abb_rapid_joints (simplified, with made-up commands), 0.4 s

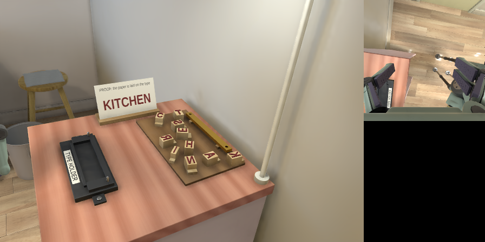R joints -60 116 37 111 37 105 -7, 476 -97 249, 2 -26 -97, -96 -27 5, 120. Torso joints 555. Base. Camera 634 -401 495, 34 78 -52, 93 -36 6
MoveAbsJ [-59.6,116.4,36.7,111.4,36.9,105.4,-6.6], v10, fine, tool0;
g_MoveTo 119.9;
Set_torso [554.9];
Set_base [0.0,0.0,0.0];

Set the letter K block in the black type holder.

MoveAbsJ [-59.6,116.5,36.6,111.3,36.8,105.3,-6.7], v400, fine, tool0;
Set_base [82.7,49.8,4.1];
